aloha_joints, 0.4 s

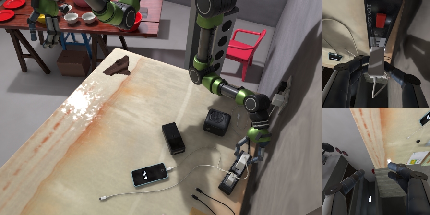R joints -34 67 77 -46 -107 -102, 717 106 1272, 48 25 -84, -48 87 -2, 52, tips 0 -35 145, 12 34 146, -12 34 147. L joints 93 -5 118 21 -59 -145, 185 681 878, 66 26 -71, -38 93 0, 22, tips 0 20 144, 12 -19 146, -12 -18 146. Torso joints 573. Base. Camera 693 884 1752, -31 -54 -78, -87 49 1
[1.622, -0.088, 2.060, 0.361, -1.034, -2.531, 0.17, 0.000, 0.020, 0.144, 0.012, -0.019, 0.146, -0.012, -0.018, 0.146, -0.591, 1.174, 1.338, -0.802, -1.874, -1.784, 0.41, 0.000, -0.035, 0.145, 0.012, 0.034, 0.146, -0.012, 0.034, 0.147, 0.573, 0.000, 0.000, 0.000]

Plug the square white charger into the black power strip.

[1.610, -0.073, 2.037, 0.350, -1.050, -2.555, 0.05, 0.000, -0.004, 0.134, 0.012, 0.004, 0.136, -0.012, 0.005, 0.135, -0.590, 1.174, 1.338, -0.801, -1.875, -1.783, 0.41, 0.000, -0.035, 0.146, 0.012, 0.034, 0.146, -0.012, 0.034, 0.146, 0.573, 0.000, 0.000, 0.000]
